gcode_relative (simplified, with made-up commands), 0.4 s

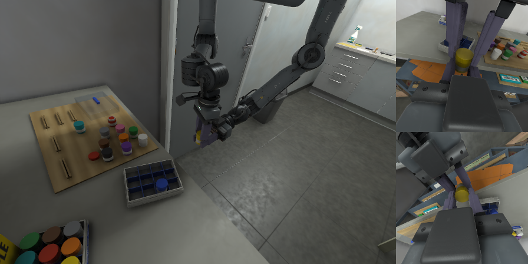R 386 -228 116, 0 0 -100, 96 30 0, 33. L 387 -229 78, 57 -80 -21, -81 -58 0, 31. Base. Camera 876 -345 527, -76 16 -63, 9 99 14

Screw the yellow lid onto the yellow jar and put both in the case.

T1 G91 G1 X0.2 Y0.0 Z-0.4 A-0.1 B0.0 C-46.0 S0.4
T2 G91 G1 X0.0 Y0.0 Z0.0 A0.0 B0.0 C0.0 S25.7
